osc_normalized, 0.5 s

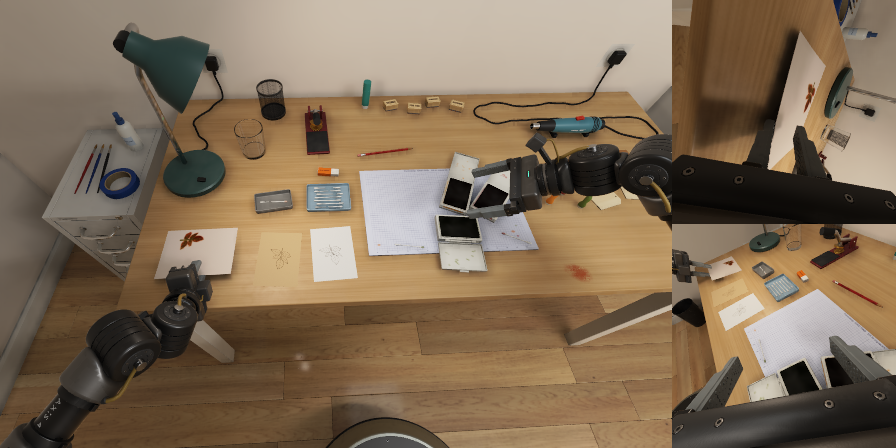R 665 -159 920, 27 74 -61, 94 -35 0, 110. L 569 470 778, 80 11 -58, 58 8 81, 26. Camera 226 178 1489, 54 -4 -84, -5 -100 1

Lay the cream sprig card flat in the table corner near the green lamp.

[0.001, 0.002, -0.001, 0.000, 0.000, 0.000, -1.00, -0.288, 0.019, 0.249, -0.011, 0.056, -0.029, 0.23]
